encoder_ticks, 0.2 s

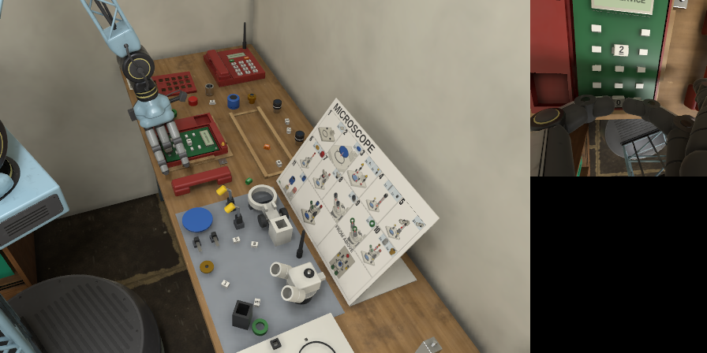R joints -36 39 -26 133 34 10 93, 531 55 38, 9 -16 -98, -38 -92 12, 9, tips 0 -18 158, 30 108 169, 0 15 161, -30 108 170. Torso joints 492. Base. Camera 21 -802 933, 51 46 -72, 70 -71 5
1641,2488,1751,3565,2440,2161,3109,9,0,-18,158,30,108,169,0,15,161,-30,108,170,492,0,0,2048

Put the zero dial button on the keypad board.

1641,2488,1751,3565,2440,2161,3109,7,0,-18,158,30,109,168,0,15,160,-30,108,170,492,0,0,2048
